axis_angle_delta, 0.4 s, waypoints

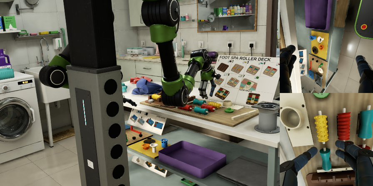R 549 -89 85, 0 1 -100, -100 1 0, 38, tips 0 -28 145, 12 27 147, -12 27 147. L 200 220 7, 53 0 -85, -85 0 -53, 126, tips 0 75 145, 12 -74 147, -12 -74 147. Base. Camera -765 -1074 509, 62 75 -24, 76 -65 -7

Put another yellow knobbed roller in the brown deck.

right position: 0.8 -3.9 0.0; rotation: -0.20 0.04 0.98 0.4; gripper: 3.9; thumb: 0.0 0.1 0.0; index: 0.0 0.0 0.0; middle: 0.0 0.0 0.0
left position: 0.0 0.0 0.0; index: 0.0 0.0 0.0; middle: 0.0 0.0 0.0
base: 0.0 0.0 0.0
